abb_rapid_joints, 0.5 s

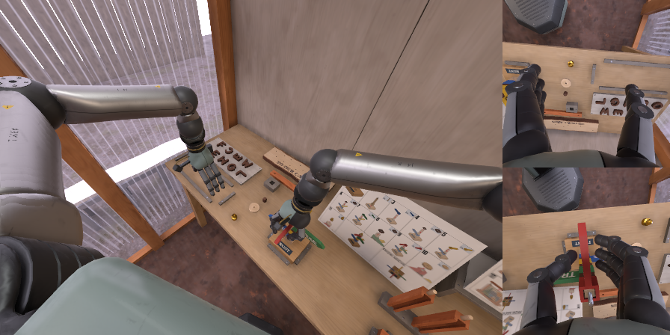R joints 90 13 -107 99 -65 5 110, 437 34 223, -12 16 -98, 41 91 9, 27, tips 0 -23 145, 23 21 147, 0 21 147, -23 22 147. L joints 106 60 -117 102 -75 7 17, 501 370 282, -2 -3 -100, 40 91 -4, 126, tips 0 73 146, 23 -75 147, 0 -73 147, -23 -75 147. Torso joints 928. Base. Camera 131 32 835, 64 26 -73, 37 -93 0
T_ROB_R: MoveAbsJ [89.7,12.6,-106.8,98.7,-64.8,4.7,109.7], vmax, fine, tool0;
T_ROB_R: g_MoveTo 27.0;
T_ROB_R: Set_thumb [0.0,-23.3,144.9];
T_ROB_R: Set_index [23.0,21.2,146.6];
T_ROB_R: Set_middle [0.0,21.5,146.8];
T_ROB_R: Set_ring [-23.0,21.6,146.8];
T_ROB_L: MoveAbsJ [105.5,59.7,-116.9,101.9,-74.6,6.8,17.3], vmax, fine, tool0;
T_ROB_L: g_MoveTo 126.1;
T_ROB_L: Set_thumb [0.0,73.2,146.1];
T_ROB_L: Set_index [23.0,-74.6,146.6];
T_ROB_L: Set_middle [0.0,-73.3,147.0];
T_ROB_L: Set_ring [-23.0,-74.5,146.8];
Set_torso [928.2];
Set_base [0.0,0.0,0.0];

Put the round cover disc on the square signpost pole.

T_ROB_R: MoveAbsJ [92.4,13.3,-103.3,104.2,-67.9,5.8,114.9], vmax, fine, tool0;
T_ROB_R: g_MoveTo 27.5;
T_ROB_R: Set_thumb [0.0,-23.6,145.0];
T_ROB_R: Set_index [23.0,21.4,146.6];
T_ROB_R: Set_middle [0.0,21.6,146.7];
T_ROB_R: Set_ring [-23.0,21.8,146.8];
T_ROB_L: MoveAbsJ [100.9,54.1,-116.4,98.3,-71.0,5.7,19.6], vmax, fine, tool0;
T_ROB_L: g_MoveTo 106.9;
T_ROB_L: Set_thumb [0.0,61.7,144.5];
T_ROB_L: Set_index [23.0,-59.9,146.0];
T_ROB_L: Set_middle [0.0,-60.0,146.2];
T_ROB_L: Set_ring [-23.0,-59.8,146.1];
Set_base [-0.1,0.0,0.0];
